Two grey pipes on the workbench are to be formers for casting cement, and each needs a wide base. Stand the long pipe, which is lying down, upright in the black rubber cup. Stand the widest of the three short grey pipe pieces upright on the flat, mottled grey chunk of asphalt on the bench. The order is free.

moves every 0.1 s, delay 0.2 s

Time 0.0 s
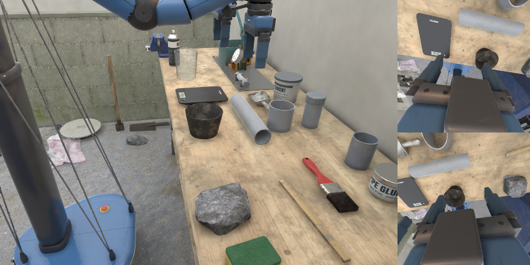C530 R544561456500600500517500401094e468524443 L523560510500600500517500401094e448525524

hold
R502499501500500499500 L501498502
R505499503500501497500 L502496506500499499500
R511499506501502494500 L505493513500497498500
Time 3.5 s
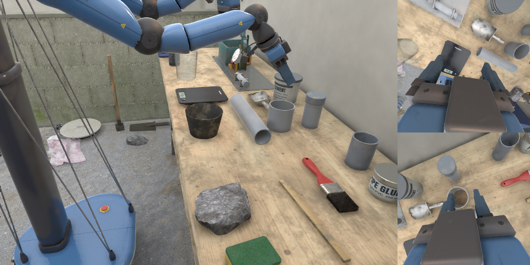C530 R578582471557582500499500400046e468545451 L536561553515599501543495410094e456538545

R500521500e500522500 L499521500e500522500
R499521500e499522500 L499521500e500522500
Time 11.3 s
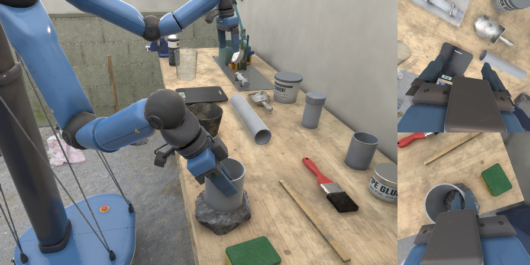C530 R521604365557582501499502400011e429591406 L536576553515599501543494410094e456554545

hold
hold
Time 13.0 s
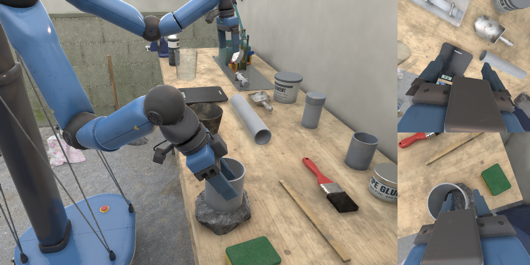C530 R520599366556583501499502400046e430590406 L536576553515599501543495410094e456554545

R496471512502505501540
R502481525504508503540
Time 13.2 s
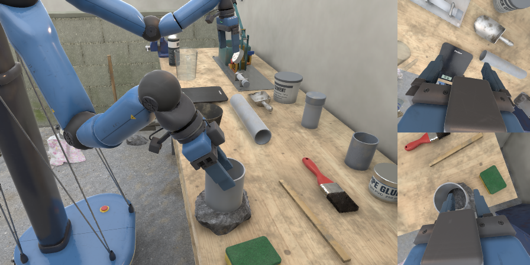C530 R518591366556583500498502400046e432589404 L536576553515599501543495410094e456554545

R509491537505512504540
R513499546506514505540
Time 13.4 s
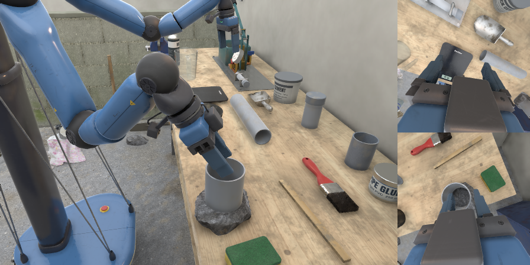C530 R518587371555584499492505400046e434588406 L536576553515599501543495410094e456554545

R514501550506515505532
R514500550507516505500
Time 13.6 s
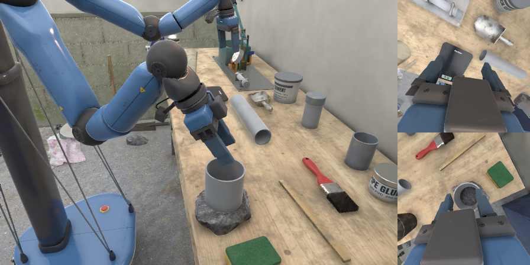C530 R521587381551586497481508402070e437588410 L536576553515599501543495410094e456554545

R513500550507517505500
R514501550507517505500
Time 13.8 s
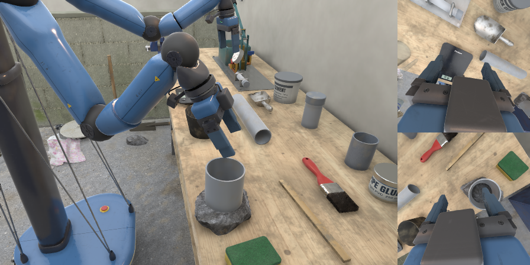C530 R524587392548588495468512406088e440588415 L536576553515599501543495410094e456554545

R514502550507516504500
R514503551507516504500
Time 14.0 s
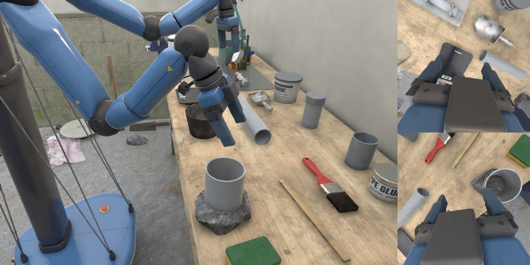C530 R528587406543590494453516413088e443587420 L536576553515599501543495410094e456554545

R514504551507516505500
R514505550507516505500
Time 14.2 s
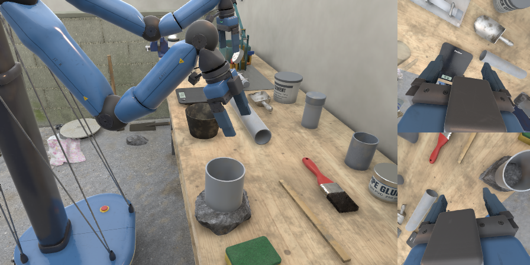C530 R531588418539592493442519421088e446585425 L536576553515599501543495410094e456554545

R513507550507516505500
R513509551507516505500
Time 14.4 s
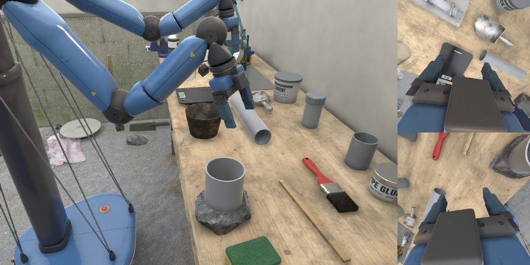C530 R535589429534594493432520430088e450583431 L536576553515599501543495410094e456554545

R514511550507516504500
R514512550507516504500
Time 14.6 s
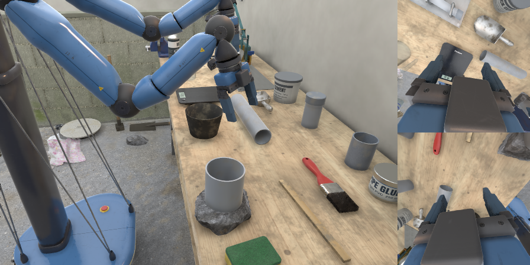C530 R537591437530595494425520437088e453580436 L536576553515599501543495410094e456554545

R513514550507516504500
R513515549507516504500
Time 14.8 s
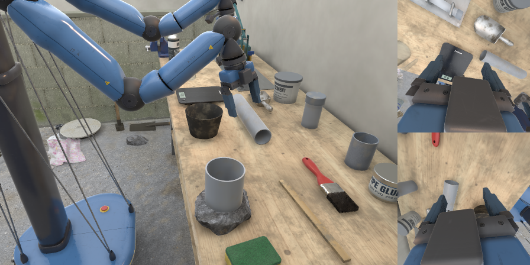C530 R541595451525597495415520451088e456577441 L536576553515599501543495410094e456554545

R513517549507515504500
R513517547506514504500
